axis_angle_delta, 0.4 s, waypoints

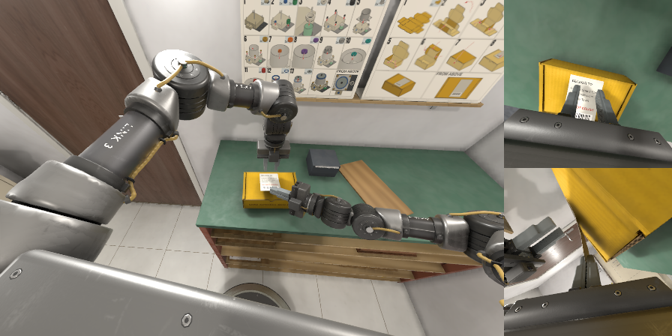R 487 0 107, 36 90 -24, -41 -8 -91, 0. L 581 25 125, 0 0 -100, 18 -98 0, 30. Base. Camera 143 15 627, 64 12 -76, 19 -98 0

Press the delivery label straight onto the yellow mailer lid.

right position: -0.6 -0.1 -1.7; rotation: 0.68 0.73 0.06 0.6; gripper: 0.0
left position: -0.9 -0.2 -3.7; rotation: -0.93 -0.22 0.30 0.6
base: 0.0 0.0 0.0
